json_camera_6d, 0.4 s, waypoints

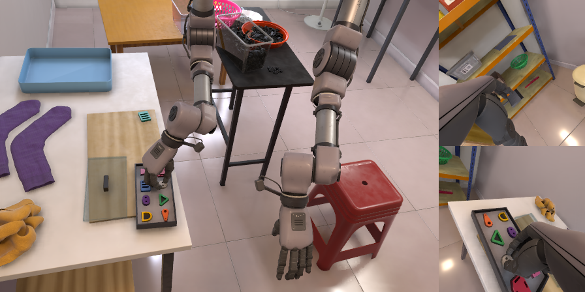R -170 107 1129, -1 65 76, -76 49 -42, 10, tips 15 38 125, 22 63 125, 5 63 125, -11 40 66, -27 37 59. L 148 264 928, -12 71 69, -8 -70 71, 96, tips 15 12 123, 26 -105 124, 5 -106 125, -16 -106 122, -40 -102 103. Base. Camera 916, 12 -71 -69
{"right": {"position": [-0.170, 0.107, 1.129], "rotation": [0.644, 0.587, -0.490, -0.765, 0.486, -0.423], "gripper": 0.010, "thumb": [0.015, 0.038, 0.125], "index": [0.022, 0.063, 0.125], "middle": [0.005, 0.063, 0.125], "ring": [-0.011, 0.040, 0.066], "little": [-0.027, 0.037, 0.059]}, "left": {"position": [0.148, 0.264, 0.928], "rotation": [-0.990, -0.030, -0.141, -0.080, -0.701, 0.708], "gripper": 0.096, "thumb": [0.015, 0.012, 0.123], "index": [0.026, -0.105, 0.124], "middle": [0.005, -0.106, 0.125], "ring": [-0.016, -0.106, 0.122], "little": [-0.040, -0.102, 0.103]}, "base": [0.000, 0.000, 0.000]}

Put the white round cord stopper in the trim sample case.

{"right": {"position": [-0.170, 0.107, 1.129], "rotation": [0.644, 0.587, -0.490, -0.765, 0.485, -0.424], "gripper": 0.025, "thumb": [0.015, 0.027, 0.124], "index": [0.022, 0.067, 0.125], "middle": [0.005, 0.067, 0.125], "ring": [-0.011, 0.040, 0.066], "little": [-0.027, 0.037, 0.060]}, "left": {"position": [0.148, 0.264, 0.928], "rotation": [-0.990, -0.030, -0.141, -0.080, -0.701, 0.708], "gripper": 0.096, "thumb": [0.015, 0.012, 0.123], "index": [0.026, -0.105, 0.124], "middle": [0.005, -0.106, 0.125], "ring": [-0.016, -0.106, 0.122], "little": [-0.040, -0.102, 0.103]}, "base": [0.000, 0.000, 0.000]}
